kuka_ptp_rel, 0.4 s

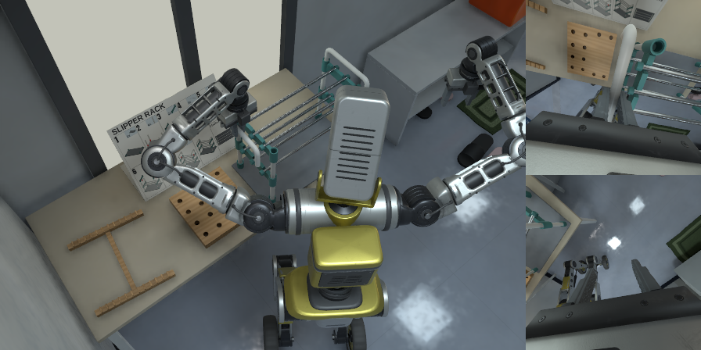R joints 147 64 -117 89 114 -115 24, 379 -393 409, 0 0 -100, 0 -100 0, 64. L joints 131 63 -96 113 120 -110 90, 334 268 366, 0 0 -100, 56 -83 0, 15. Torso joints 335. Base. Camera -584 242 1573, 53 -3 -85, -5 -100 0

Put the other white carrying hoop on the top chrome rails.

R: PTP_REL {A1 -0.05, A2 -0.01, A3 -0.02, A4 0.04, A5 -0.01, A6 0.06, A7 0.03}
L: PTP_REL {A1 9.40, A2 -12.76, A3 -7.14, A4 -12.19, A5 6.77, A6 0.92, A7 -1.25}
L: GRIP(0.0)
